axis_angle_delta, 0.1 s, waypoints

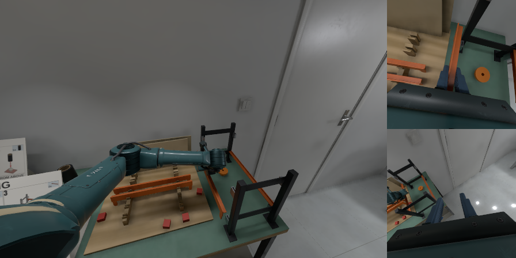R 406 -326 449, 75 14 -65, 21 -98 2, 40. L 590 179 106, 52 38 -77, 58 -81 0, 15. Base. Head 23 27. Camera 114 36 572, 82 35 -45, 39 -92 0

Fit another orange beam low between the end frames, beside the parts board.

right position: 0.0 0.0 0.1
left position: 1.4 -2.1 0.0; rotation: -0.47 0.87 -0.16 0.1; gripper: 0.0
base: 0.0 0.0 0.0
head: -0.9 -0.1
